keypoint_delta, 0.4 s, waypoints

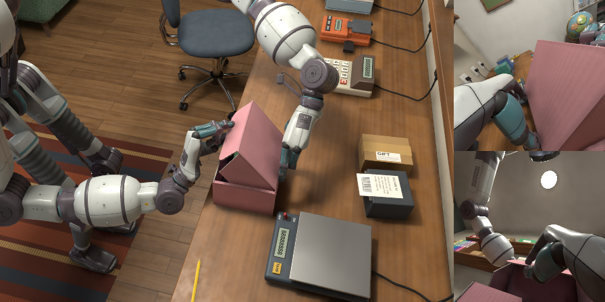R 8 810 795, 89 -17 42, -21 -98 6, 0, tips 20 44 153, 25 67 155, 9 56 79. L 163 890 744, -16 98 -7, 23 11 97, 61, tips 19 -2 153, 21 -114 155, 9 -54 91. Base. Camera 1743, 0 75 66, 100 0 0

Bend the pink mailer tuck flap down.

R497500500501500500501501500t500499500i500501500m500500500 L499500499501501505498500497t502501500i501500501m500500500 B500500500
